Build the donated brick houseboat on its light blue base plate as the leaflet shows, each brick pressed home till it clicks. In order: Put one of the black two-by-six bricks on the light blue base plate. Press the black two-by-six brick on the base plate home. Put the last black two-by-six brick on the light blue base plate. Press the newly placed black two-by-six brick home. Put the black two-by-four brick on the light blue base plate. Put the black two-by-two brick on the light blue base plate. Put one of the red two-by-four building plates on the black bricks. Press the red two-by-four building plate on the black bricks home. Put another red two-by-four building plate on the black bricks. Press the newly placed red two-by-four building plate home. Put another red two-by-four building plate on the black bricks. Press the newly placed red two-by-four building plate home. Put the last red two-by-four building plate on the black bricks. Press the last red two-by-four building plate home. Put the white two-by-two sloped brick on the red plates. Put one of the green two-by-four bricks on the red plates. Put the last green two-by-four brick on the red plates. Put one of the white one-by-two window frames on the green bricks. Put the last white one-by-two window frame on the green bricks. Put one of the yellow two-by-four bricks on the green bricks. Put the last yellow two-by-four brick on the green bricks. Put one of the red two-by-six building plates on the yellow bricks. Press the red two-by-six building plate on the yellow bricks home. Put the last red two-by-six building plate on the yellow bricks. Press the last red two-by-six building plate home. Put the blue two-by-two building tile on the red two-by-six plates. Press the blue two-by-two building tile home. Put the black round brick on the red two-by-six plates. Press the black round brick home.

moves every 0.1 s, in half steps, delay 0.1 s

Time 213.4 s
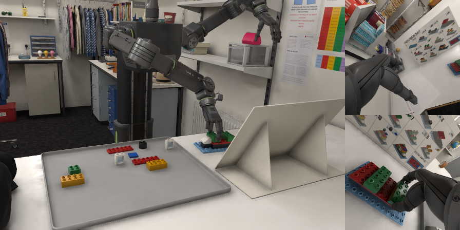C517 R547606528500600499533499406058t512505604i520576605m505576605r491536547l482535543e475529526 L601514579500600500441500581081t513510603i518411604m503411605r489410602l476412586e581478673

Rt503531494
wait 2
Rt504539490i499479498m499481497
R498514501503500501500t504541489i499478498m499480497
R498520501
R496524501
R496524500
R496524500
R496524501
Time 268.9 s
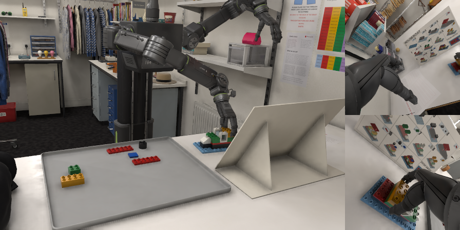C517 R561602533500600500534500406072t513497604i520581605m505582605r492534555l482532550e486526534 L601514579500600500441500581081t513510603i518411604m503411605r489410602l476412586e581477673

R467438481e471448475 Le501502497
R436446460e449434462
R408464443e425444449
R387482428e406460444
R378494422e391472445
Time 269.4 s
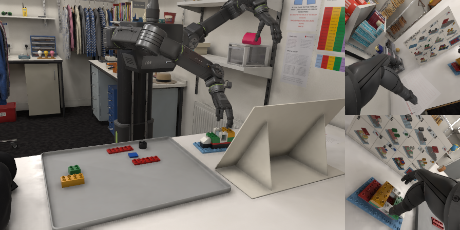C517 R553592527501600500534499406074t513496604i520582605m505582605r492534556l482532550e478516527 L601514579500600500441500581081t513510603i518411604m503411605r489410602l476412586e581478673

R378500420e392480453
R378502422e381492458
R379502424501506502500e379502465
R379502424501514502500e388504474
R381502423501526502500e397502483
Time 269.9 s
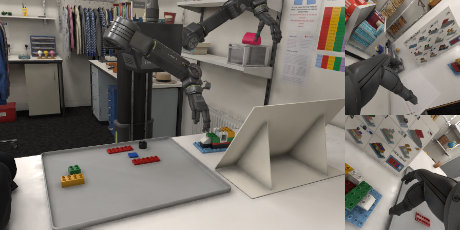C517 R528591510501600500533500406074t513496604i520582605m505582605r492534556l482532550e454512517 L601514579500600500441500581081t513510603i518411604m503411605r489410602l476412586e581478673

R383502425500538500500e411500491
R384502426500546500500e421502496
R384502426498548501500e429504499
R384502426499548503500e432502502
R386502426501548502500
